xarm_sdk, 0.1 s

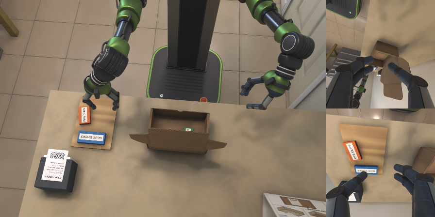R 547 -279 141, 23 5 -97, -20 98 0, 59, tips 0 -39 145, 12 38 147, -12 37 147. L 483 232 205, 22 -58 -79, 94 34 0, 32, tips 0 25 145, 12 -24 147, -12 -23 146. Base. Camera 947 14 1193, -37 -7 -93, -13 99 -2
right.set_servo_cartesian([547.3, -279.1, 140.5, 179.9, 13.7, -168.4])
right.set_gripper_position(397)
right.move_thumb(0.0, -38.6, 145.1)
right.move_index(11.5, 37.6, 147.0)
right.move_middle(-11.5, 37.4, 146.8)
left.set_servo_cartesian([483.0, 232.2, 204.6, 179.8, 38.1, 110.0])
left.set_gripper_position(216)
left.move_thumb(0.0, 25.5, 145.5)
left.move_index(11.5, -23.9, 146.9)
left.move_middle(-11.5, -23.3, 146.2)
base.move(0.0, 0.0, 0.0)

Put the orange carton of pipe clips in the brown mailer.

right.set_servo_cartesian([549.8, -345.6, 135.7, 180.2, 10.1, -166.9])
right.move_thumb(0.0, -38.3, 145.1)
right.move_index(11.5, 38.1, 147.2)
right.move_middle(-11.5, 37.7, 146.9)
left.set_servo_cartesian([483.1, 232.2, 204.5, 179.7, 38.0, 110.0])
left.move_thumb(0.0, 26.0, 145.9)
left.move_index(11.5, -23.8, 147.0)
left.move_middle(-11.5, -23.3, 146.1)
base.move(0.1, -0.1, 0.0)
